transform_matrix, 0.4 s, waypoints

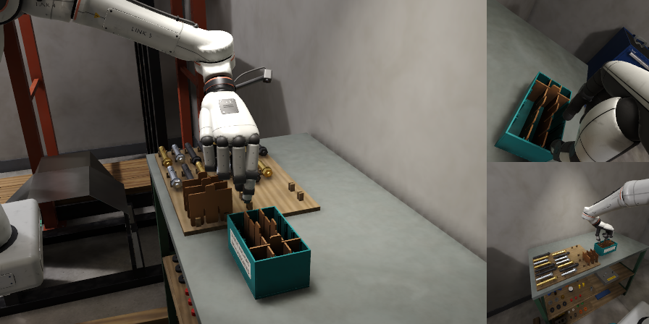R 592 -238 149, -2 -9 -100, -18 -98 9, 21, tips 21 36 177, 22 96 178, 9 62 105, -14 57 94, -30 56 84. Base. Camera 284 -982 553, 35 85 -40, 92 -39 -3
matrix: 0.984 -0.176 -0.016 0.592 -0.176 -0.980 -0.088 -0.238 0.000 0.090 -0.996 0.149; gripper: 0.021; thumb: 0.021 0.036 0.177; index: 0.022 0.096 0.178; middle: 0.009 0.062 0.105; ring: -0.014 0.057 0.094; little: -0.030 0.056 0.084
base: 0.000 0.000 0.000

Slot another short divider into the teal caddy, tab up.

matrix: 0.986 -0.167 -0.016 0.574 -0.167 -0.983 -0.071 -0.079 -0.004 0.072 -0.997 0.156; thumb: 0.021 0.036 0.176; index: 0.021 0.097 0.178; middle: 0.008 0.062 0.105; ring: -0.014 0.057 0.093
